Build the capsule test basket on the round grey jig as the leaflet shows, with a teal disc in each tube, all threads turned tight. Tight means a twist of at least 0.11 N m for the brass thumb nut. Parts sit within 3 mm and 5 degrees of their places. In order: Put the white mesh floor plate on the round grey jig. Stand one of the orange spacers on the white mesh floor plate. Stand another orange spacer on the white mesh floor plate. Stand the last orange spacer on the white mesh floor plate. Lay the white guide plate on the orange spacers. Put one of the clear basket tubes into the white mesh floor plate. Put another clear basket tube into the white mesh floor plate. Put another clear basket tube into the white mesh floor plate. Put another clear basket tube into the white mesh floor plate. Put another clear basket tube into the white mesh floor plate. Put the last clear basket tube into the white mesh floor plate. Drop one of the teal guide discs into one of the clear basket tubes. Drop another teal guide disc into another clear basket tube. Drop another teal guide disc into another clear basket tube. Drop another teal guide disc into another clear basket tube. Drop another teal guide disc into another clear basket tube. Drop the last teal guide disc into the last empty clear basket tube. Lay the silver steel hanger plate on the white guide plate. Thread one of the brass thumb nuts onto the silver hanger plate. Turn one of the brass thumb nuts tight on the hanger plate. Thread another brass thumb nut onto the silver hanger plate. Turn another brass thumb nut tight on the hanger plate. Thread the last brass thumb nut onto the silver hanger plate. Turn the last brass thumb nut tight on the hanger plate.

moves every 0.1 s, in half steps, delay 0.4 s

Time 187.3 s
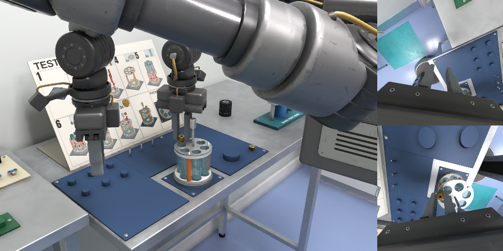C525 R496603455500600500588500452017e534512498 L459589396500600500486500599029e461498339

R500500500500544500500e500490496
R500500500500588500500e500494498
R500500502500612500500e500504502
R498500500500608500500e500500500
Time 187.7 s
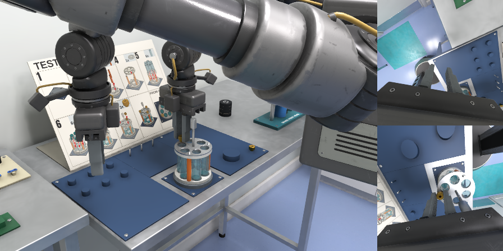C525 R496603455500600500574500433017e533513499 L459589396500600500486500599029e461498339

R500500502500570500500
R500500502500530500500
hold
hold
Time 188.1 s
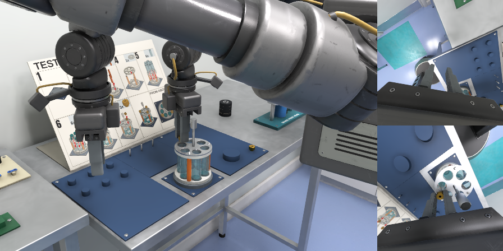C525 R496603455500600500536500407017e533512499 L459589396500600500486500599029e461498339

R500500500500502500510
R500500500500502500507
hold
hold
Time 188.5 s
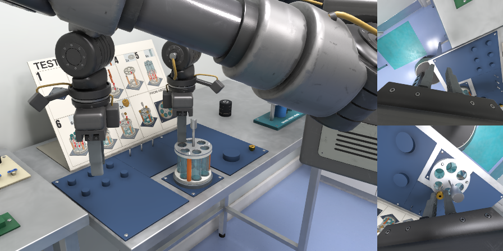C525 R496603455500600500506500400017e534512499 L459589396500600500486500599029e461498339

R500498500500492500500
R502498500500454500500
R502496500500412500500e503472490
R502496500500386500500
R500496500500380502500
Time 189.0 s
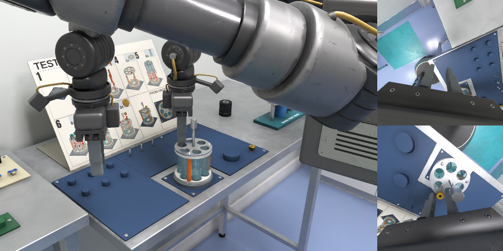C525 R496603455500600500505500400024e533512499 L459589396500600500486500599029e461498340

R500496498500380500500e504470484
R500496500500380500500
R500496500500380500500
R500496500500380502500e506466483
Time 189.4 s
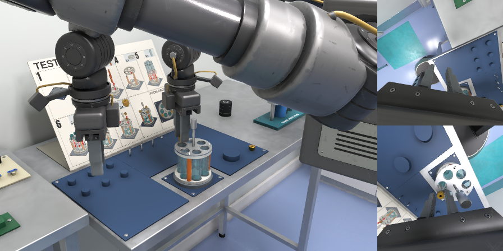C525 R496602455500600500561500420024e534507497 L459589396500600500486500599029e461498340

R500494500500378502500
R502494500500386500500
R506486503500422500500
R511478507500460500500
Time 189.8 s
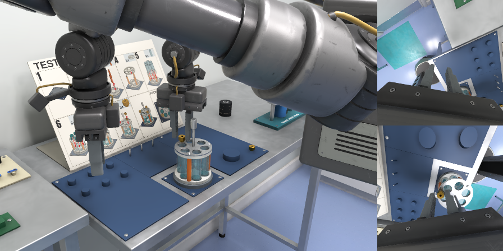C525 R496602455500600500600500491024e535501493 L459589396500600500486500599029e461498340

R522474515500478500500
R534474520500478500500e524466521
R545480526500470500500e529464528
R552488533500466500503e530468534
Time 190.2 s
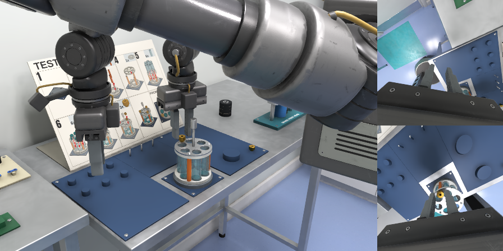C525 R496600455500600500586500552024e536496491 L459589396500600500486500599029e461498340

R560500536500462500500
R564510538500460500500
R566520538500460500500
R564524538500460500500
